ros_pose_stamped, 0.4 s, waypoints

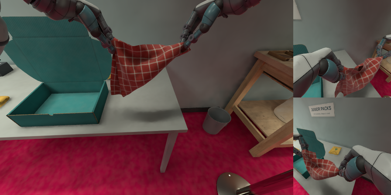R 665 -187 361, -11 52 -85, 98 20 0, 0, tips 21 53 151, 29 69 154, 6 67 153. L 661 74 357, -6 -53 -85, -99 14 -1, 0, tips 18 -49 154, 30 -64 155, 6 -62 154. Base. Head -5 42. Camera 248 -7 488, 74 -7 -67, -9 -100 0
right_pose: {position: {x: 0.6651, y: -0.1872, z: 0.3610}, orientation: {x: -0.609, y: -0.744, z: -0.172, w: 0.213}}
right_gripper: {position: 0.0000}
right_thumb: {thumb_x: 0.0205, thumb_y: 0.0532, thumb_z: 0.1514}
right_index: {index_x: 0.0291, index_y: 0.0689, index_z: 0.1541}
right_middle: {middle_x: 0.0056, middle_y: 0.0669, middle_z: 0.1529}
left_pose: {position: {x: 0.6614, y: 0.0742, z: 0.3575}, orientation: {x: 0.627, y: -0.729, z: 0.185, w: 0.204}}
left_gripper: {position: 0.0000}
left_thumb: {thumb_x: 0.0181, thumb_y: -0.0489, thumb_z: 0.1540}
left_index: {index_x: 0.0298, index_y: -0.0644, index_z: 0.1554}
left_middle: {middle_x: 0.0059, middle_y: -0.0622, middle_z: 0.1544}
base: {forward: 0.0000, left: 0.0000, turn_left: 0.000}
head: {pan: -0.089, tilt: 0.734}

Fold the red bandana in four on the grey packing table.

right_thumb: {thumb_x: 0.0250, thumb_y: 0.0750, thumb_z: 0.1422}
right_index: {index_x: 0.0288, index_y: 0.0514, index_z: 0.1469}
right_middle: {middle_x: 0.0059, middle_y: 0.0611, middle_z: 0.1502}
left_pose: {position: {x: 0.6613, y: 0.0742, z: 0.3576}, orientation: {x: 0.627, y: -0.729, z: 0.185, w: 0.204}}
left_thumb: {thumb_x: 0.0220, thumb_y: -0.0549, thumb_z: 0.1527}
left_index: {index_x: 0.0293, index_y: -0.0584, index_z: 0.1535}
left_middle: {middle_x: 0.0061, middle_y: -0.0616, middle_z: 0.1534}
head: {pan: -0.090, tilt: 0.732}
